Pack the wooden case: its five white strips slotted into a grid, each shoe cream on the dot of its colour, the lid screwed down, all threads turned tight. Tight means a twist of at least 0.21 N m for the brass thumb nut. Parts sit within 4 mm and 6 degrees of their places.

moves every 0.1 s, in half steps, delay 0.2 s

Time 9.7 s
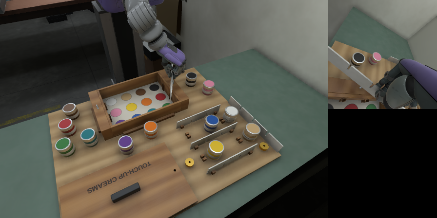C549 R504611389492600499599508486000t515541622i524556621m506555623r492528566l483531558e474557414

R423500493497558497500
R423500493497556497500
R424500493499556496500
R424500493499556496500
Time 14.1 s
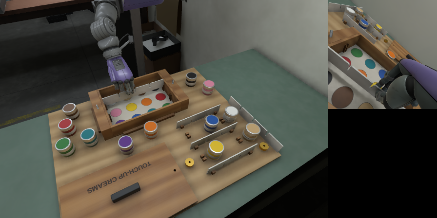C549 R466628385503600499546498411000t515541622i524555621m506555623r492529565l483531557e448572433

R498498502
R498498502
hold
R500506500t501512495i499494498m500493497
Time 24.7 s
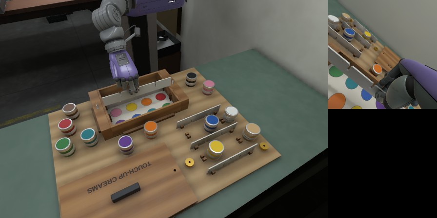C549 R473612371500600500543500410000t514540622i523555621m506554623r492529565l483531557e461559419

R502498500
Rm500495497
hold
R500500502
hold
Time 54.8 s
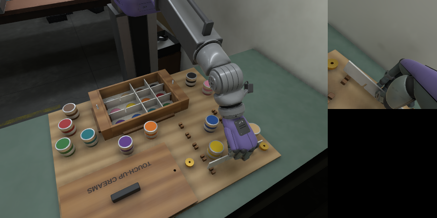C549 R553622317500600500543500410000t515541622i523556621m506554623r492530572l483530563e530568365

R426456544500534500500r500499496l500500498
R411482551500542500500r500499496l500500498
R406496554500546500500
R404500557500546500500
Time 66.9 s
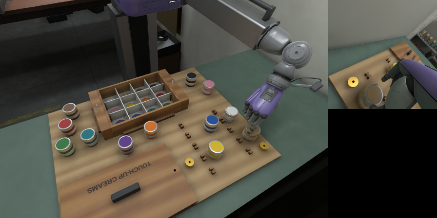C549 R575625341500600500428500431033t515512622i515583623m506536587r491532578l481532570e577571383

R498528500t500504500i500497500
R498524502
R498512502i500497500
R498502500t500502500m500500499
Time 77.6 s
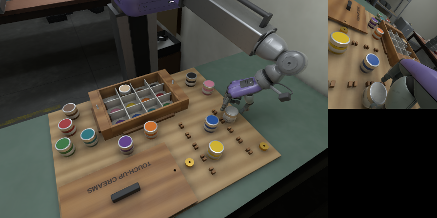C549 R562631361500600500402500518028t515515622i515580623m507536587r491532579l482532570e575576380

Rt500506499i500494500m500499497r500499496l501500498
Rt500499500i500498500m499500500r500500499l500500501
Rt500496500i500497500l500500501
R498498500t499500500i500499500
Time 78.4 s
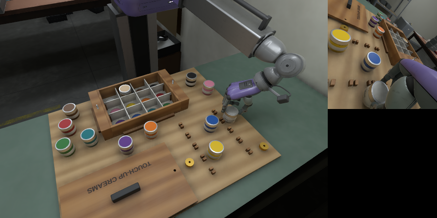C549 R562631361500600500402500518023t515518622i515575623m506535584r492531576l482532568e575576380

R498494500m500498496r500499496l501499496
R498482500m500499496r500499496l501499496
R497460503m500499496r500499496l501500496
R497434503m500499496r500499496l501500497
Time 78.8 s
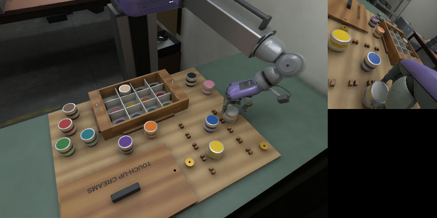C549 R562630361500600500402500518021t515518622i515575623m507533579r492530572l483530563e575575380

R494408501m500499496r500499496l501500497
R472408504m500499496r500499496
R437432512500502500500
R410462519500504500500m500500497r500500496l500501499
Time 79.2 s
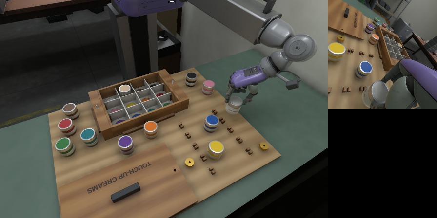C549 R559613361500600500402500518020t515518622i515575623m507532574r492529568l484530559e573560381

R396484520500504502500
R390496521500504502500
R390500521500504500500m500501498r500500497l500501500
R392500523500504500500
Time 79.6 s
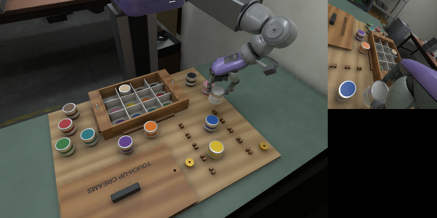C549 R538608366500600500402500521020t515518622i515575623m507532572r492529565l483531557e554556385

R392498523500506502500
R390498523
R392498521500504500500
R392498521500504500500
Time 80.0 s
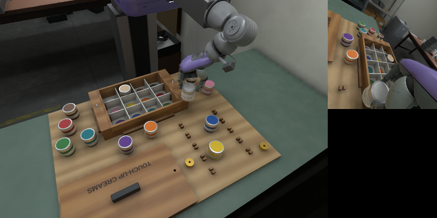C549 R515609370500600500403500524021t515518622i515575623m507533570r492528564l483531557e533557390

R392498523500504502500
R394498522498504502500
R392498521498504502500
R390500521500504500500
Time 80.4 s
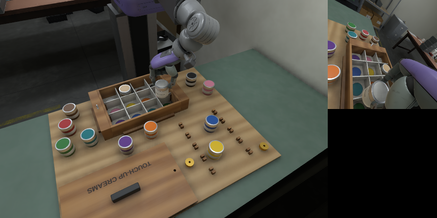C549 R492609375500600500404500527021t515518622i515575623m507533570r492528564l483531557e513556395

R392500523500506500500t500514497
R392498523
R394498520500504502500
R394500520500504502500
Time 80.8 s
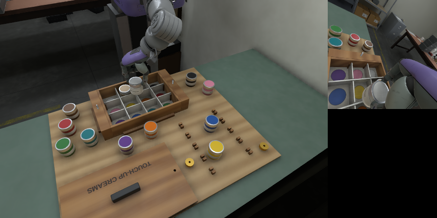C549 R469609380501600500405501530021t514518622i515575623m507533570r492528564l483531557e493557400

R398504521500504502500
R418516517
R453530509498502502500
R482528504
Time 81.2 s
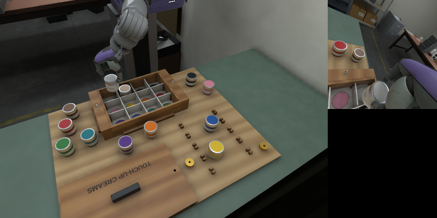C549 R448611384501600500405500533021t514518622i515575623m507533570r492528564l483531557e475558403

R496512501
hold
hold
hold
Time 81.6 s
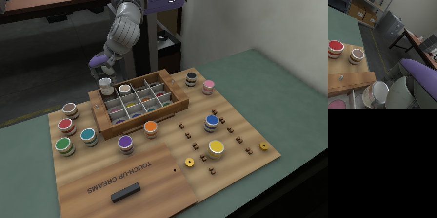C549 R445615384500600500406500533021t514518622i515575623m507533570r492528564l483531557e473561404

hold
hold
R502500502
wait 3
R500520502
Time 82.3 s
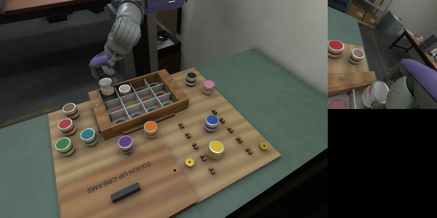C549 R446615384499600500406500533021t514518622i515575623m507533570r492528564l483531557e474562404

R500544500
R502556500
R502554500
R500538500
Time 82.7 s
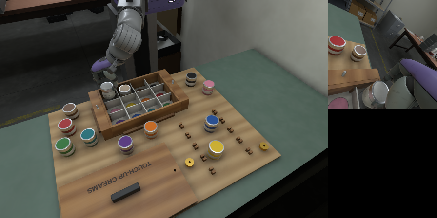C549 R446623384499600500406500533021t514518622i515575623m507533570r492528564l483531557e474568404

R498520500t500510498i501489499
R498508502t500504500i500496500r500500499
R498504502t500499500i500501500r500500501
Rr499500500
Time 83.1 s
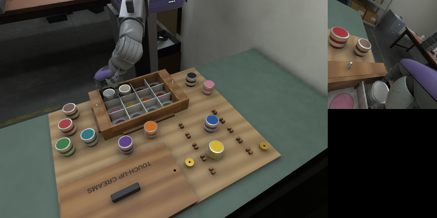C549 R446629384499600500406500533021t514518622i515576623m507533570r492528564l483531557e474573403

Rt500499500r500500499
Rt500499500i500501500r500500499
Rt500497500i500503500
Rt500496500i500504500
R500496500t500497500m500500502r500500501l500500501
R500480500
R498460498t500497500i500503500m500500505r500500503l500500504
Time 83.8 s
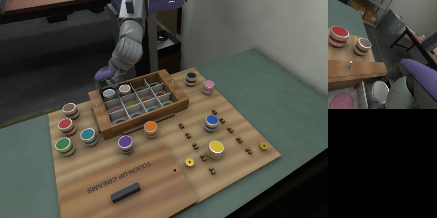C549 R446629384500600500406500533027t514515622i515580623m507533570r492528564l483531557e474573403

R479444490t501498500m500502508r499501505l500501505
R457438481t501499500m500502511r499501505l500500508
R431458469m500502509l500500505
R417482460m499502507r500501503l500500506
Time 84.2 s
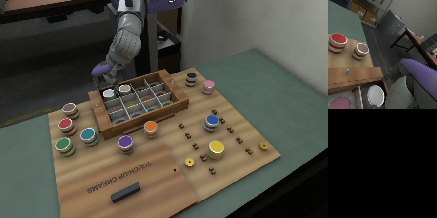C549 R443620383500600500406500533032t514512622i515583623m507534577r492529569l482532561e470565401

R410498455500500500500m500501503r500501503l500501506
R410504457m500501503r500501503l500500504
R415514460r500501503l500501503
R424526464r499501503l500501502
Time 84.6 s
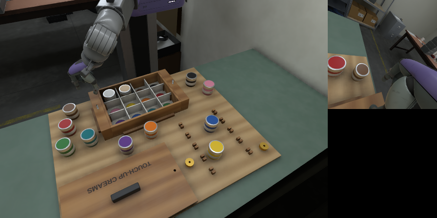C549 R425617374500600500406500533033t515512622i515584623m506535585r492530574l482531568e454563392

R451534476
R479536490
R496524499l501500501
hold
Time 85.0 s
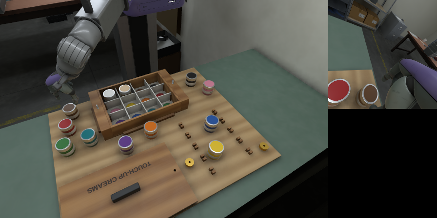C549 R412623368500600500406500533033t515512622i515584623m507536587r491531578l481532570e444569386

hold
hold
R500512502
R500524502t500501500
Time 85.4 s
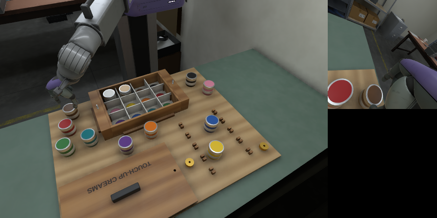C549 R411625368500600500406500533033t515512622i515584623m507536587r491532578l482532570e444570386

R500528500t500504500i500496500
R500524500500502500500
R500514502
Rt500502500i500498500m500500499r500500499l501500500
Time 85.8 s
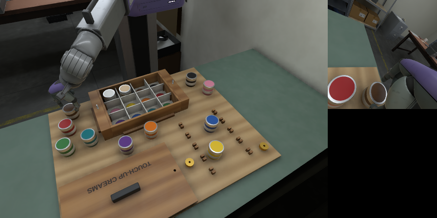C549 R411630368500600500406500534028t515515622i515580623m507536587r491532578l482532571e444575386

Rt500498500i500499500m500501500
Rt500501500i500498500
Rt500502500i500495500
Rt500503500
Rt500503500i500498500
Rt500501500i500497500
Rt501506499i501492500m500499498r500499498l501500499
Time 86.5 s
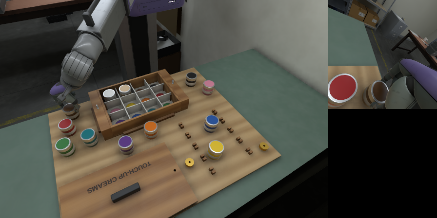C549 R411631368500600500406500534025t515517622i515577623m507537587r491532578l482532570e444576386

Rt501511498i501487499m500498496r500499496l502499496
Rt501512498m500498496
R500498500t501515497i501485498m500498496r500499496l502499496
R500496500t501516497m500498496r500499496l501499496
R500490500m500498496r500499496l501499496
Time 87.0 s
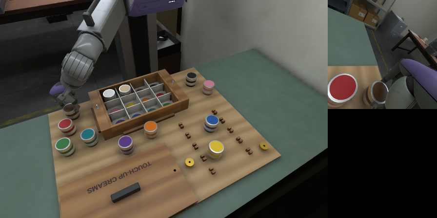C549 R411631368500600500406500534022t515517622i515574623m507535583r491531575l483531566e444576386

R500472502t501515497m500499496r500499496l501500496
R500450502m500499496r500499496l501500497
R503422503m500499496r500499496l501500497
R510406506m500499496r500499496
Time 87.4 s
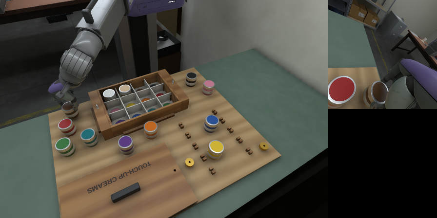C549 R411625368500600500406500534021t515517622i515574623m507533578r491529570l483530561e445571386

R537420520m500499496r500500496l500501498
R568448536m500500496r500500496
R588474545
R595492548m500500497r500500496l500501500
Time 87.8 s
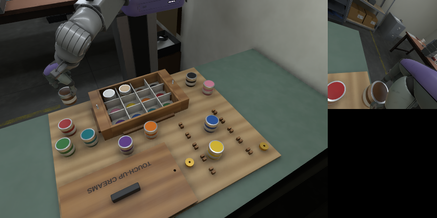C549 R419609371500600500406500534021t515517622i515574623m507532573r492529567l483530557e452557390

R598500549
R599502549
R599502549
R599502549
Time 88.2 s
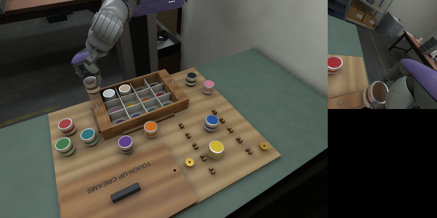C549 R440609382499600500406499534021t515517622i515574623m507532570r492529564l483531557e469556401

R598502549502500498500
R598502549
R595506548
R588512545
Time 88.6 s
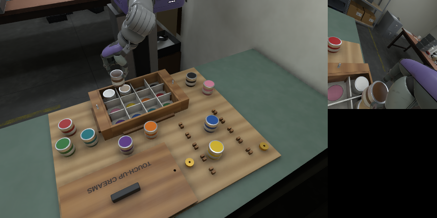C549 R461609392499600500406499534021t515517622i515574623m507532570r492529564l483531557e487556411

R561524531
R528534514
R509524504
hold
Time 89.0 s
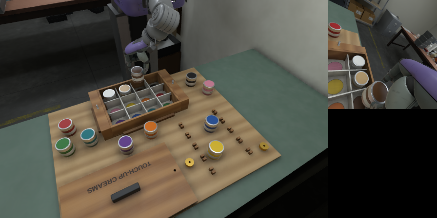C549 R475614399499600500406500534021t515517622i515574623m507532570r492529564l483531557e497560417

hold
hold
R498522500
R498546500
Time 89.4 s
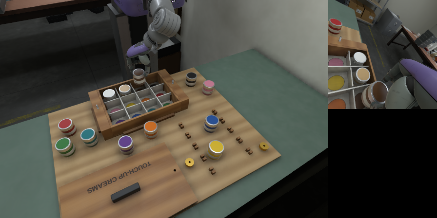C549 R475615399500600500406500534021t515517622i515574623m507532570r492529564l483531557e497561417

R500556500
R500554500
R498540500
R496522501t500511498i502489499r500500499l501500500
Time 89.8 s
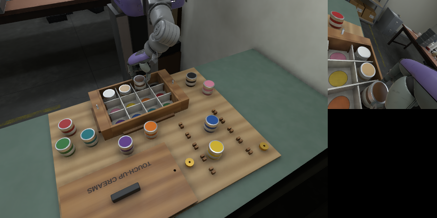C549 R475626399500600500406500534021t515517622i515574623m507532570r492529564l483531557e497570416

R498508502t500504500i501496500l501500500
R498502502t500499500i500501500r499500500l500500501
Rr499500500l500500501
R498500500t500499500i499501500r500500499
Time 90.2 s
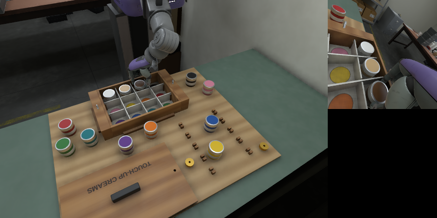C549 R475629399500600500406500534023t515516622i515576623m507532570r492529564l482531557e497573417

R500500500t500499500r500500499
Rt500497500i500503500
Rt500493500i500506500m500500503r500500503l500500502
Rm500501506r500501506l500499506
R500494500t500494500m499503513l500500510
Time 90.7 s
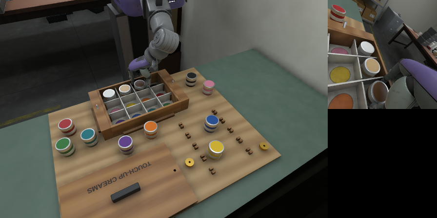C549 R475630399500600500406500534026t515514622i515578623m507532570r492529565l482531557e497573416

R500476502t500494500i500504500l500500505
R507456503t500499500m499504511r500502508l500502509
R527440502500494500500t500504500i500501500m500502505r500501506l500502506
R554440502500488500500t500510499i500494500m500500499r500500502l501501502
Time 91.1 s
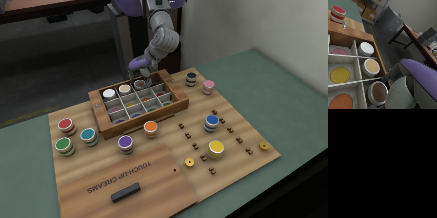C549 R475626399500600500406500534034t515509622i515581623m506534582r492530571l482531564e498569417

R578464501500486500500t501513498i501489500m501498496r500499496l502499496
R595488501500482500500t500499500i500502500m500501502r499501501l500500502
R601498501500480500500m500501503l500501502
R603500501500480500500l500501502
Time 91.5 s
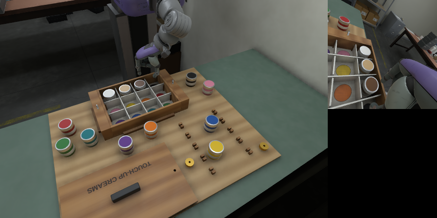C549 R488616399500600500403500525020t516519621i516575623m507535583r492530574l483531566e511562419

R603502501500482498500r500500501l500501502
R601502501500482498500
R601500501502480498500
R603500501502480498500
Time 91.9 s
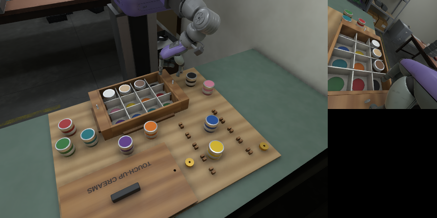C549 R511617399499600500401499511032t515513622i515583623m506536586r491532578l482532570e530563422

R603500501500480498500
R600504500500480498500
R595514501500482498500
R578526501500484498500
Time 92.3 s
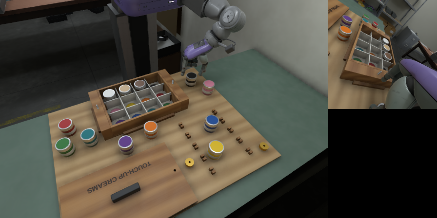C549 R533617399499600500400499496032t515513622i515583623m506536586r491531579l481532570e549563424

R545534500
R516534500502496498500
R502520502
hold
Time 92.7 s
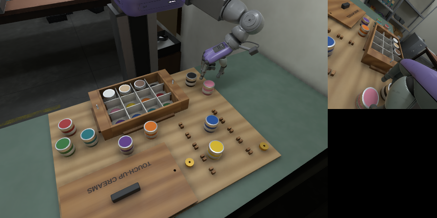C549 R547623399499600500401499487032t515512622i515583623m506536586r491531579l481532570e558569425

hold
hold
hold
hold
R496498499
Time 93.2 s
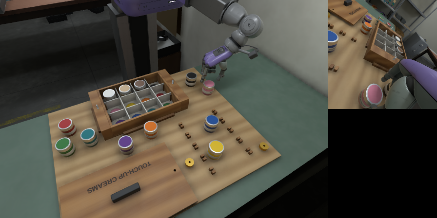C549 R548625399500600500401500487032t515512622i515583623m506536586r491531579l481532570e558570425

hold
hold
R498502500
R498512500
R498522500t500501500
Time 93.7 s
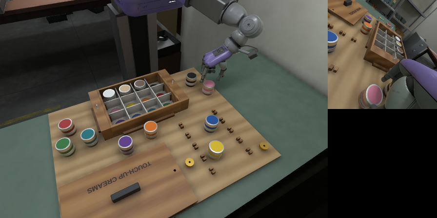C549 R547625399500600500401500487032t515512622i515583623m506536586r491531579l481532570e558570425

R498526500t500504500i500497500
R498524500498500500500
R498514500
Rt500502500i500499500r500500499l501500500
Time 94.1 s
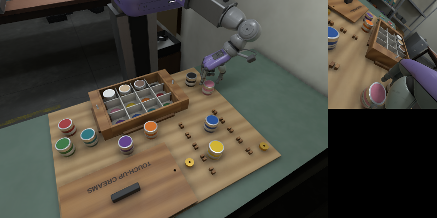C549 R547630399500600500401500487029t515514622i515581623m506536586r491531579l481532570e558575425

Rt500506499i500494500m500499497r500499496l501499498
Rt500499500i500499500m500500501r500500499l501500501
Rt500496500i500498500l500500501
Rt500501500m500501501
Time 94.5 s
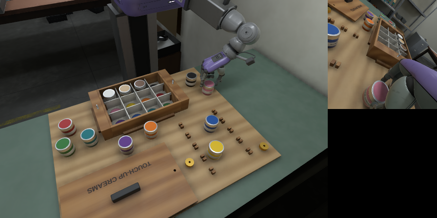C549 R547631399500600500401500487024t515518622i516577623m506535585r491531577l482532569e558575425

Rt500507499i500493500m500500497r500499497l501500498
Rt501513498i501489499m500498496r500499496l502499496
Rt501511498m500498496r500499496
Rt501515497i501486498m500498496r500499496l502500496
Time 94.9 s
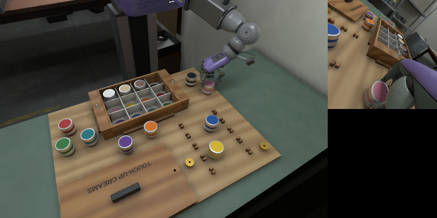C549 R547631399500600500401500487023t515517622i515576623m506536585r491531577l482532569e558575425

R498496500m500498496r500499496l502500496
R498490500t501514498m500499496r500499496l501499496
R498472500m500499496r500499496l501499496
R498450500m500499496r500499496l500499496
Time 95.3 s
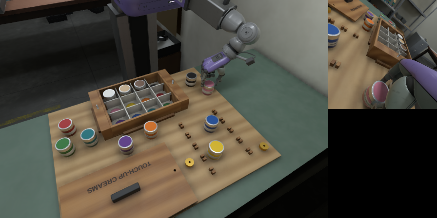C549 R547631399500600500401500487021t515518622i515575623m507533580r492530573l484531563e558575425

R496424501m500499496r500499496
R489408498500498500500m500499496r500499496l500501498
R462420488500488500500m500500496r500500496
R432446481500478500500
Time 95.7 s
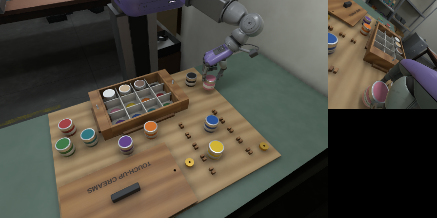C549 R547618399500600500401500486020t515518622i515575623m507532575r492528568l483530559e557562425

R412472475500472500500
R405490470500470500500m500500498r500500497l501500500
R403498469500468500500
R401500469498466500500
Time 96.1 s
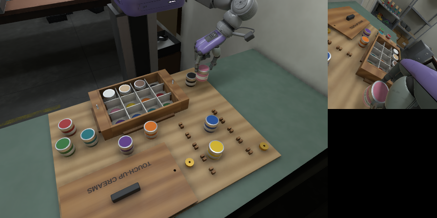C549 R532609394500600500405500470020t515518622i515575623m507532572r492529566l483531557e540556426

R399500470498466500500
R399500470498468500500
R401502469498468500500
R401502469498468502500
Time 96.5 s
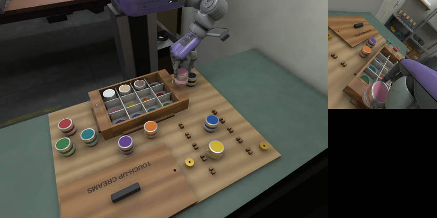C549 R511609388501600501415501448020t515518622i515575623m507532570r492528565l484531557e519556427

R402500465498468502500
R403500463498466500500
R401500461498466500500
R399500464498468500500
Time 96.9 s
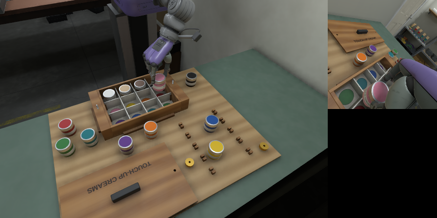C549 R490609380500600501430501429020t515518622i515575623m507532570r492528565l484531557e498556426

R399500472498468500500
R400502478498468500500
R400504478498468500500
R408510476498470500500
